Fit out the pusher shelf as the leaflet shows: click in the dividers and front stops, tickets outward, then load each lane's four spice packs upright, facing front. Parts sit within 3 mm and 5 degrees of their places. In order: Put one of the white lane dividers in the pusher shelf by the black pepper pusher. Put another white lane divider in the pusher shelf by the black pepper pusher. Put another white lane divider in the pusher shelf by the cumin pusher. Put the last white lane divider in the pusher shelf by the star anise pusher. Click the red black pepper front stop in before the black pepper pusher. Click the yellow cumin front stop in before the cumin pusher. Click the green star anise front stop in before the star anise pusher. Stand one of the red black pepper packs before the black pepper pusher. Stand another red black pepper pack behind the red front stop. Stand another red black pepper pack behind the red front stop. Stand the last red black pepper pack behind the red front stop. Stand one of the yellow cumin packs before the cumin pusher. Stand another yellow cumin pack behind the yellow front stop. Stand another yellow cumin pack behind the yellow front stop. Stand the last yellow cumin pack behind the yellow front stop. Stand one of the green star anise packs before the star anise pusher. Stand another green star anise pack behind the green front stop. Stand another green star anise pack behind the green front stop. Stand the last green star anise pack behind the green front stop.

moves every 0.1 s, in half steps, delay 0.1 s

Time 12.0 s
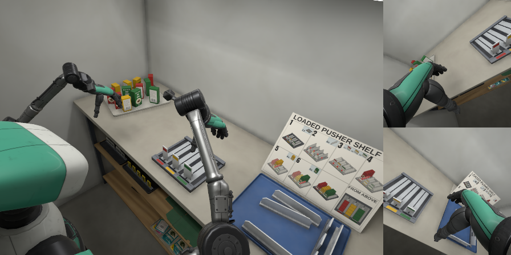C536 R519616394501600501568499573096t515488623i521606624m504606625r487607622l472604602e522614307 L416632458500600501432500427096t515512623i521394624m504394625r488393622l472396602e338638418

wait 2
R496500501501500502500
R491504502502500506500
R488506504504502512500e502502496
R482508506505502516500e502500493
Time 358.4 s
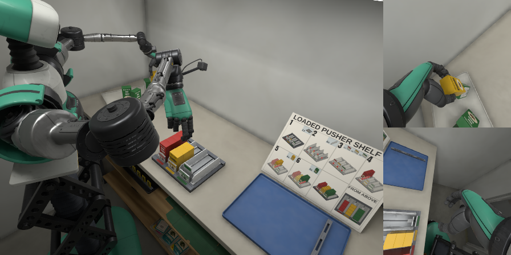C536 R499606395499599516535516408051t515514624i524580626m506580625r490540566l478539560e475559329 L455636569488599492423485438045t515483624i524423626m507423625r490458556l478458551e362581530

L557500405499528498500
L554498405500528500500
L550500403498526501500
L547498402497526500500
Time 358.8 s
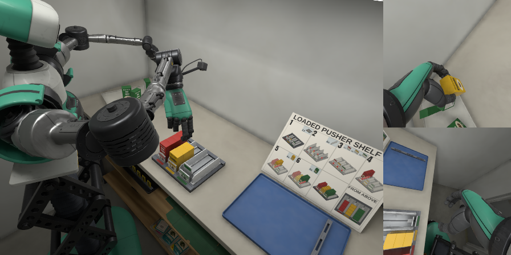C536 R499606395499599516535516408051t515514624i524580626m506580625r490540566l478539560e475559329 L467636549486599495412486455045t515483624i524423626m507423625r490458556l478458551e367579530

L543498400499528498500
L539500398500528500500e535488496
L538498397500528500500
L535496396499528498500
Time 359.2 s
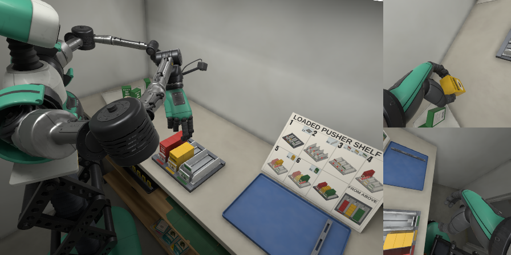C536 R499606395499599516535516408051t515514624i524580626m506580625r490540566l478539560e475559329 L477636527486599498405485474045t515483624i524423626m507423625r490458556l478458551e375578529

L532500396499528498500
L529500396500528500500
L525498394500528500500
L521498392497528500500e548490484
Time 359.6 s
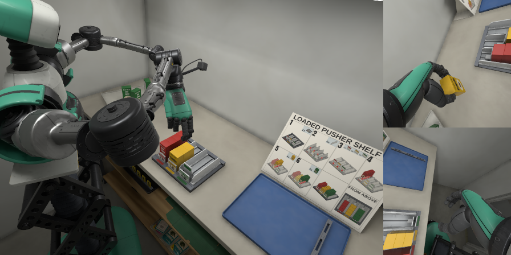C536 R499606395499599516535516408051t515514624i524580626m506580625r490540566l478539560e475559329 L484635505486599501401486495045t515483624i524423626m507423625r490458556l478458551e385578527

L520498393497528500500
L517498392499528498500
L511500392500528500500
L509498391500528500500t505458485m498521493r499499500
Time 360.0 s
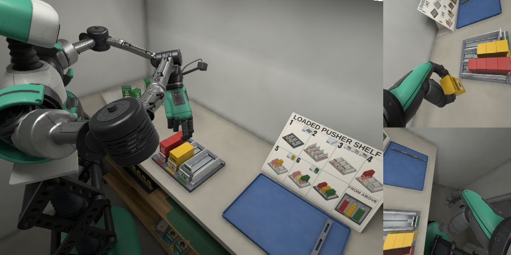C536 R499606395499599516535516408051t515514624i524580626m506580625r490540566l478539560e475558329 L489635481486599504402486516045t515483624i524423626m507423625r490458556l478458551e395577524

L506498391499528498500e548492471
Re500500500 L501498392499530498500
L499498391499530498500e551494464
L493504390498530501500
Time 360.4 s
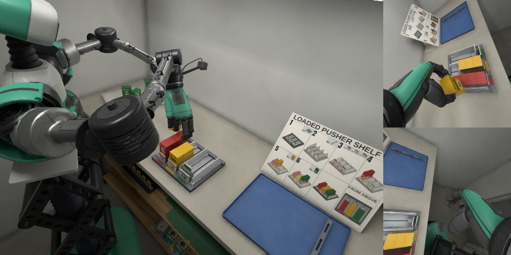C536 R499606395499599516535516408051t515514624i524580626m506580625r490540566l478539560e475557329 L490635458488599507408486537045t516483624i524423626m506423625r490457556l478458551e406576517

L494492392499530498500
L489500396499530498500
L486502398499530498500
L485508409498526501500e537506460
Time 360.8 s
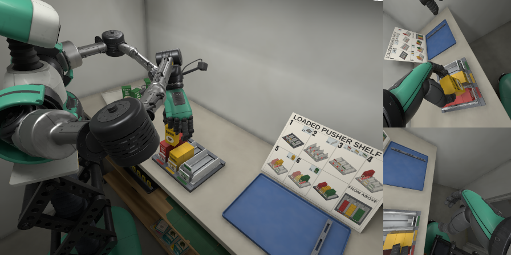C536 R499606395499599516535516408051t515514624i524580626m506580625r490540566l478539560e475559329 L488636434490599509419486557045t516483624i524423626m506423625r490457556l478458551e417577509

L487518425498522501500e533504460
L489534446499516498500e522516473
L491548464499510498500e516524481
L493550480498506501500t503459485i498523494
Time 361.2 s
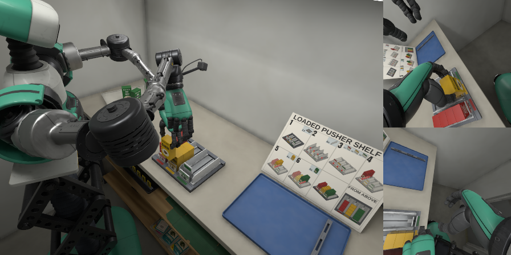C536 R499606395499599516535516408051t515514624i524580626m506580625r490540566l478539560e475558329 L486641420491599511428486568045t516483624i524423626m506423625r490457556l478458551e425578500

L496538488
L497528492500502500500
L499514496
L499508498
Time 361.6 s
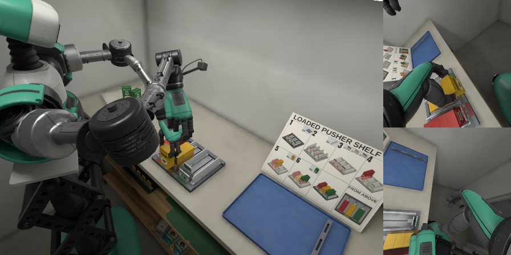C536 R499606395499599516535516408051t515514624i524580626m506580625r490540566l478539560e475558329 L485649417491599511430486570045t516483624i524423625m506423625r490457556l478458551e426583498

hold
hold
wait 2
L508500517502502499500
L514502532
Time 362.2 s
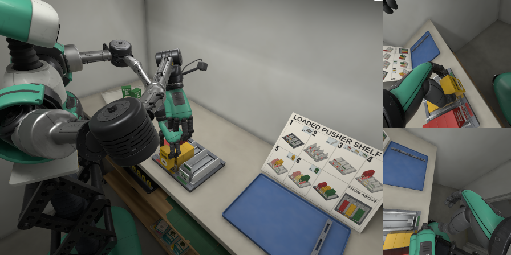C536 R499606395499599516535516408051t515514624i524580626m506580625r490540566l478539560e475558329 L485650417491599511430486570045t516483624i524423625m506423625r490457556l478458551e426584498

L521502534502502496500
L524504529505500494500
L526504528507500492500
L530506530510500493500t502459486
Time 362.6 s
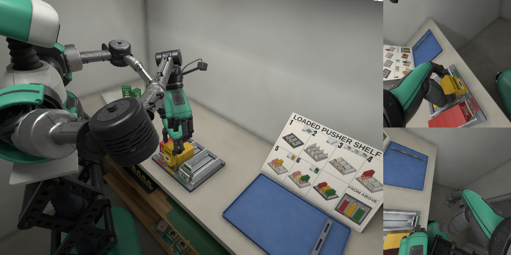C536 R499606395499599516535516408051t515514624i524580626m506580625r490540566l478539560e475558329 L489650423494599513431486571045t516483624i524423625m506423625r490457556l478458551e425584500

L531506532510500493500e500492500
L529506528507500492500e502492499
L519514518505500494500
L506524508
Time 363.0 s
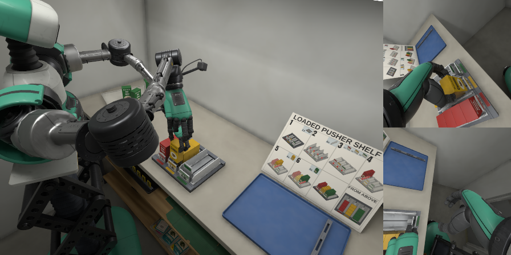C536 R499606395499599516535516408051t515514624i524580626m506580625r490540566l478539560e475559329 L495651429498598518430486570045t516483624i524423625m506423625r490457556l478458551e425583500

L500532503
L500536500
L500536500
L500532500500500500500
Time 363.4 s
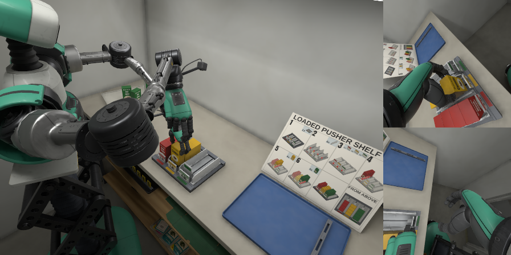C536 R499606395499599516535516408051t515514624i524580626m506580625r490540566l478539560e475559329 L496658430499598519430486570045t516483624i524423625m506423625r490457556l478458551e425586499

L499528498498500501500
L499522498498500501500
L496516498497500502500
L495510496495500504500
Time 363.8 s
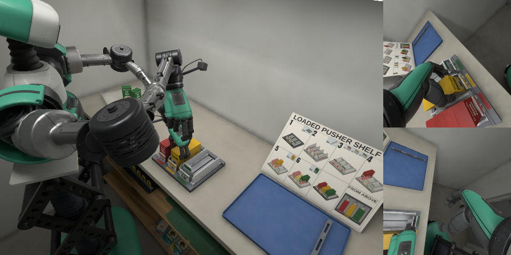C536 R499606395499599516535516408051t515514624i524580626m506580625r490540566l478539560e475559329 L496664430498598518430486570045t515483624i524423625m506423625r490457556l478458551e426590498

L495506496495500504500
L496504495495500504500
hold
hold
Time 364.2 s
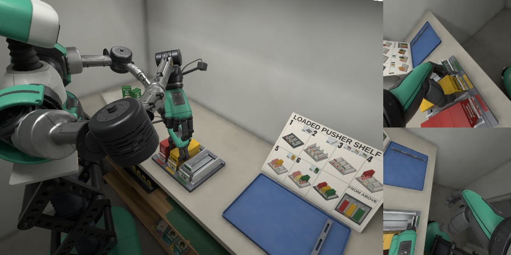C536 R499606395499599516535516408051t515514624i524580626m506580625r490540566l478539560e475559329 L494665429495599515430486570045t515483624i524423625m506423625r490457556l478458551e425591499

hold
L504504505505500496500
L506504508508500494500
L506506508
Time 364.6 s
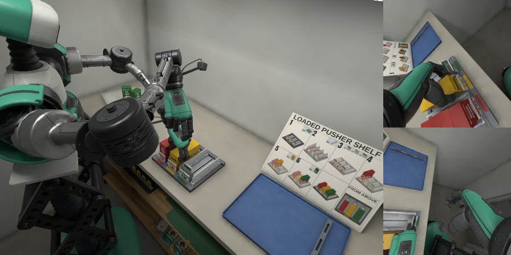C536 R499606395499599516535516408051t515514624i524580626m506580625r490540566l478539560e475559329 L495665429497599516430486570045t516483624i524423625m506423625r490457556l478458551e425591498

L504508505
L501510502
L498512501498500504500
L497512500496500505500e502504496
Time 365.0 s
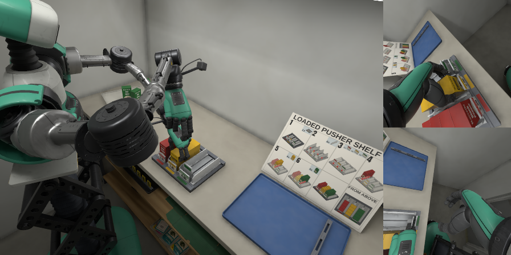C536 R499606395499599516535516408051t515514624i524580626m506580625r490540566l478539560e475559329 L495665429498599517430486570045t515483624i524423625m506423625r490457556l478458551e426591498

L496512498496500505500e502504496
Le502506496
L496512498500502503500
hold
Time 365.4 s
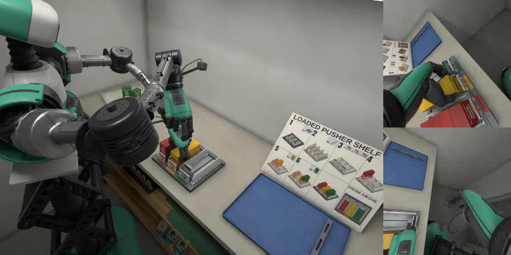C536 R499606395499599516535516408051t515514624i524580626m506580625r490540566l478539560e475558329 L495665429496599514430487570045t515483624i523423625m505423625r490457556l478458551e426591498

hold
L494508499t501468491i499517497m501515496
L494502499t500489498i500506499m500505499
Lt500501500i500499500m499500500
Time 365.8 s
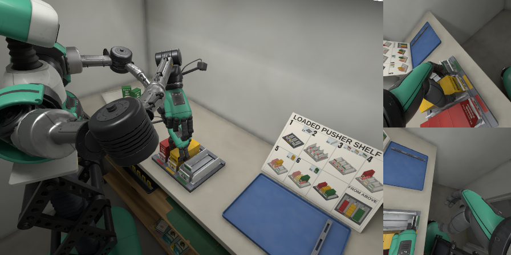C536 R499606395499599516535516408051t515514624i524580626m506580625r490540566l478539560e475558329 L494665428495599514430486571045t515484624i524423625m506423625r490457556l478458551e426591498

L500500500t500501500m499499500
L501492502t500501500i500498500m500498500
L503482500t500501500i500498500m500498500
L502468499t500504500i500495500m500495500r500501501l500501501
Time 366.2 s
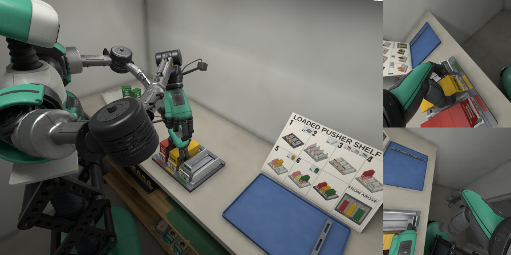C536 R499606395499599516535516408051t515514624i524580626m506580625r490540566l478539560e475558329 L494664429495599515431486571051t515487624i524421625m505421625r490457556l478458551e426591498

L499458498r500500503l501503503
L499452498t500502500i500498500m501498500r500502506l500501504e499472506
L500454500t500499500i500501500m501501500r500501504l501502504e498472507
L500460500t500498500i500502500r500502506l501501505e498480504
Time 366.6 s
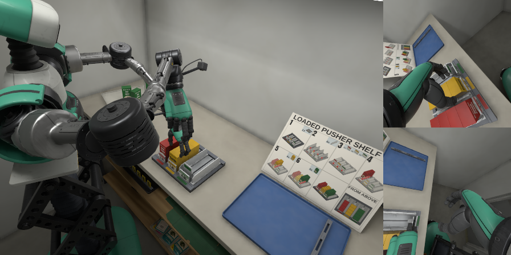C536 R499606395499599516535516408051t515514624i524580626m506580625r490540566l478539560e475559329 L495655428495599515431486571058t515490624i524417625m506417625r490458560l478460554e425587499

L500468500r500501505l501501504e496486505
L501478502r500501503l501500504e500490500
L500490500t500499500r500500502l500500502
L500492500
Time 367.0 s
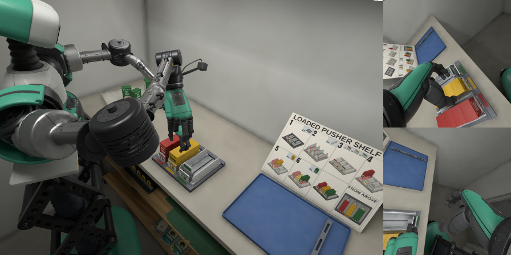C536 R499606395499599516535516408051t515514624i524580626m506580625r490540566l478539560e475559329 L495649428495599515431486571055t515489624i524418625m506418625r490460565l479461559e425584500

hold
hold
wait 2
B499498501
B495492505
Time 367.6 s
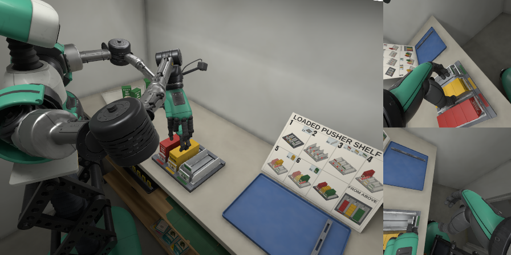C536 R499606395499599516535516408051t515514624i524580626m506580625r490540566l478539560e475559329 L495649428495599515431486571055t515488624i524418625m506418625r490460566l478461560e425583500

B490484510
B485476514
B481470517
B478466519
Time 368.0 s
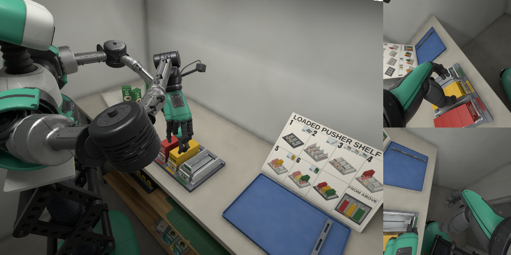C536 R498606390498599516538515409051t515514624i524580626m506580625r490540566l478539560e476558324 L493649423494599514428486568055t515488624i524418625m506418625r490460566l478461560e421583494

B478465520
B479467520
B482471518
B485476514
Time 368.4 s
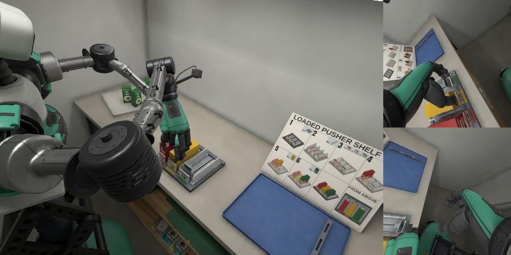C536 R496606379497599516544516411051t515514624i524580626m506580625r490540566l478539560e478559312 L489649411493599514425486564055t515488624i524418625m506418625r490460566l478461560e414583478

B490484509
B495492504
hold
hold
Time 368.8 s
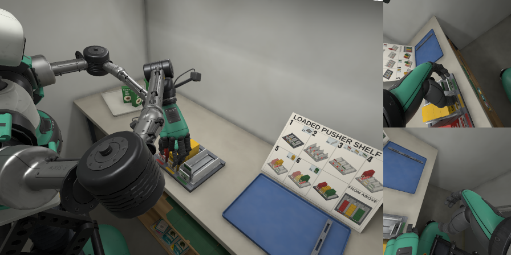C536 R496606374497599517546516413051t515514624i524580626m506580625r490540566l478539560e480559306 L488649407493599514423486562055t515488624i524418625m506418625r490460566l478461560e410583471

hold
hold
hold
hold
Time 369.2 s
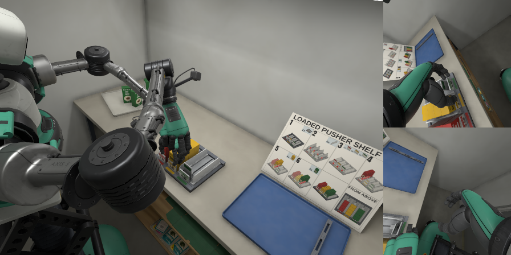C536 R496606375497599516546516412051t515514624i524580626m506580625r490540566l478539560e480559306 L488649408493599514423486562055t515488624i524418625m506418625r490460566l478461560e410583471

hold
hold
L489500526500492500500t500502500i500498500m500498500
L478500551499484498500t500507500i500493500m500493500
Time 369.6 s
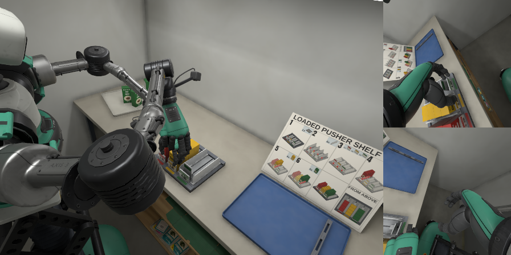C536 R496606375497599516546516412051t515514624i524580626m506580625r490540566l478539560e480559306 L488649408493599514423486562055t515488624i524418625m506418625r490460566l478461560e410583471

L469500576497476500500
L463502590497472500500e435494553
L460502597499470498500e428490551
L460502597499470498500e425494546
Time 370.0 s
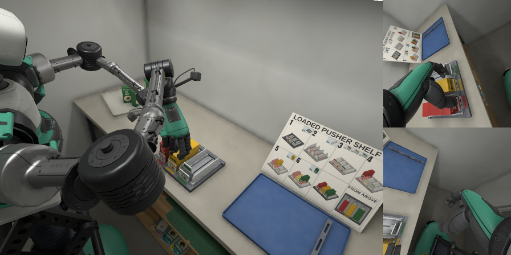C536 R496606375497599516546516412051t515514624i524580626m506580625r490540566l478539560e480559306 L480649425492599511412488547068t515495624i524412625m506412625r490460566l478461560e400582480

L460500597497470500500e423498540
L459504596498470501500e422500536
L460502597500470500500e424498529
L460502597499470498500e425500523
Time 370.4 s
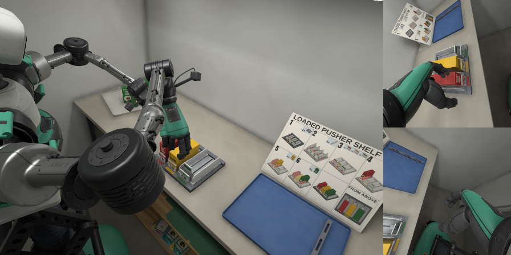C536 R496606375497599516546516412051t515514624i524580626m506580625r490540566l478539560e480558306 L471650446491599507404490526068t515495624i524412625m506411625r490460566l478461560e382582489

L462500596499470498500
L462502596499470498500
L460502597500470500500
L460502597500470500500
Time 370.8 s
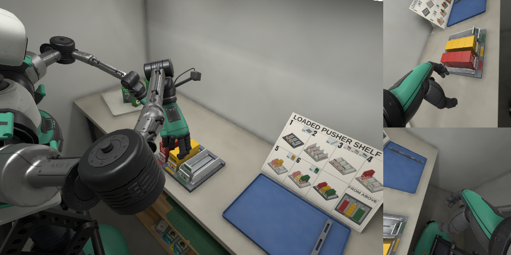C536 R496606375497599516546516412051t515514624i524580626m506580625r490540566l478539560e480559306 L463650467492600504400492503068t515495624i524412625m506411625r490460566l478461560e366582494

L460502597499468498500
L460502597500468497500e444498499
L459502596500470497500e450494497
L462500596500470497500
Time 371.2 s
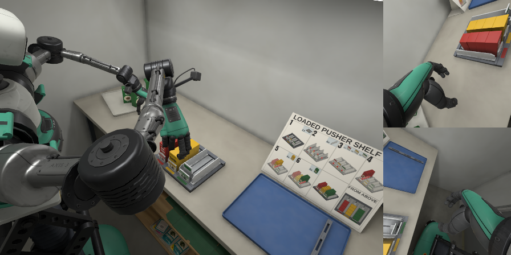C536 R496606375497599516546516412051t515514624i524580626m506580625r490540566l478539560e480559306 L454651488493600501402493480068t515495624i524412625m506411625r490460566l478461560e352583494

L460502597502470499500
L459502596502470499500
L459502596500470497500
L460502597500470497500
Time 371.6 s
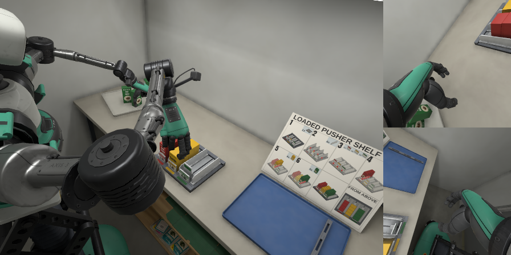C536 R496606375497599516546516412051t515514624i524580626m506580625r490540566l478539560e480559306 L445651509495600500409495458068t515495624i524412625m506411625r490460566l478461560e343583493

L460502597500470497500
L459502596502470499500
L459502596502468499500
L460500597503468498500
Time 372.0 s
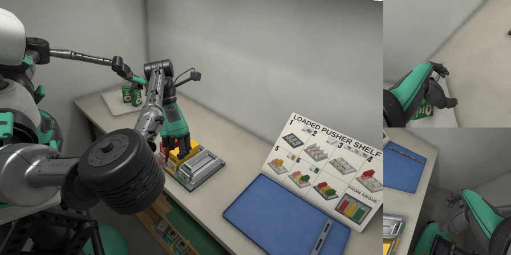C536 R496606375497599516546516412051t515514624i524580626m506580625r490540566l478539560e480559306 L436652530497600499421497439068t515495624i524412625m506411625r490460566l478461560e339584492

L460500597503470498500
L461502594502470499500e510496503
L463502585502474499500e512494503
L469502573503478498500
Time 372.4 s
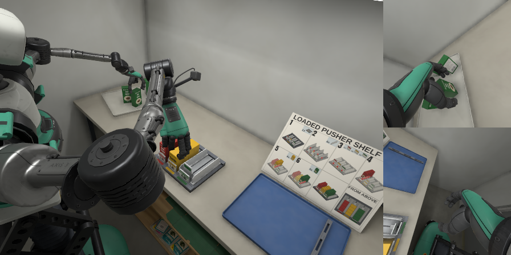C536 R496606375497599516546516412051t515514624i524580626m506580625r490540566l478539560e480559306 L427652550499600498437498422068t515495624i524412625m506411625r490460566l478461560e339584492

L476506555503482498500
L483504538502486499500
L490504523
L495504514502496499500
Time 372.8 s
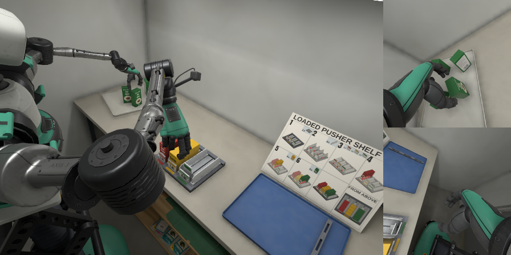C536 R496606375497599516546516412051t515514624i524580626m506580625r490540566l478539560e480559306 L422653561500600499447499415068t515495624i524412625m506411625r490460566l478461560e342584493

L498502507
L498500501501498502500
hold
L500500500500500500500
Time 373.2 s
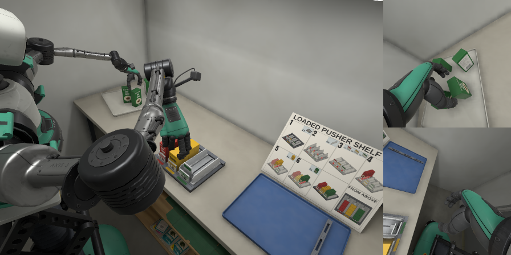C536 R496606375497599516546516412051t515514624i524580626m506580625r490540566l478539560e480559306 L422654563500600500448500414068t515495624i524412625m506411625r490460566l478461560e342585493

hold
hold
L502498499
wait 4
L499500498
hold
hold
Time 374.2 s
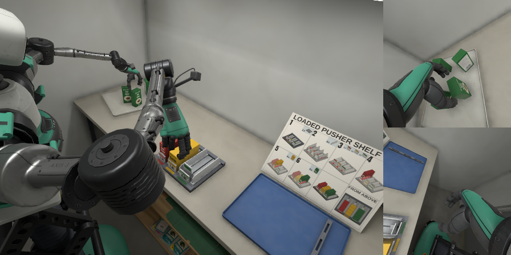C536 R496606375497599516546516412051t515514624i524580626m506580625r490540566l478539560e480559306 L422654563500600500448500414068t515495624i524412625m506411625r490460566l478461560e342585493

hold
L504508499
L507520500
L504532499
L500536500
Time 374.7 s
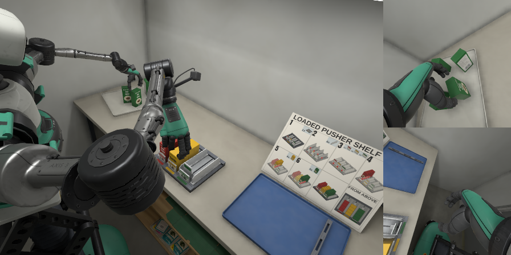C536 R496606375497599516546516412051t515514624i524580626m506580625r490540566l478539560e480559306 L422656562500600500448500414068t515495624i524412625m506411625r490460566l478461560e344585493

L500536500
L500532500
L500526500
L500518500
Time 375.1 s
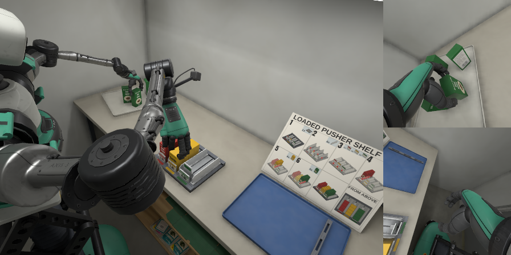C536 R496606375497599516546516412051t515514624i524580626m506580625r490540566l478539560e480559306 L423664563500600500448500414068t515495624i524412625m506411625r490460566l478461560e346587493

L499512498
L499506498
L500502500
hold
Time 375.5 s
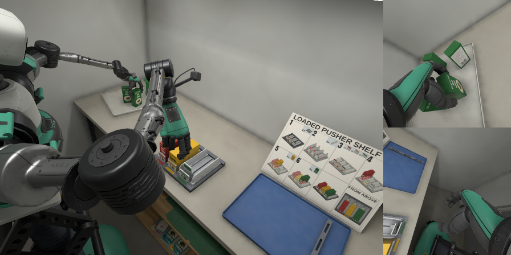C536 R496606375497599516546516412051t515514624i524580626m506580625r490540566l478539560e480559306 L423667563500600500448500414068t515495624i524412625m506411625r490460566l478461560e347588493

L500500500
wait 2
Lt500495500i500503500m500503500
Lt500493500i500505500m500505500
Li500505500m500505500
Lt500495500i500505500m500505500
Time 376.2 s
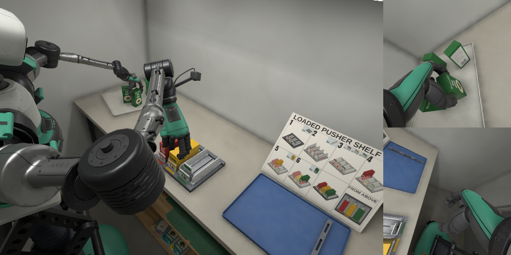C536 R496606375497599516546516412051t515514624i524580626m506580625r490540566l478539560e480559306 L423667563500600500448500414062t515491624i524414625m506414625r490460566l478461560e347588493

Lt500496500i500505500m500505500
Lt500501500i500505500m500505500
Lt500492500m500503500
Lt501474496i499510499m500510498r500500497l501499498
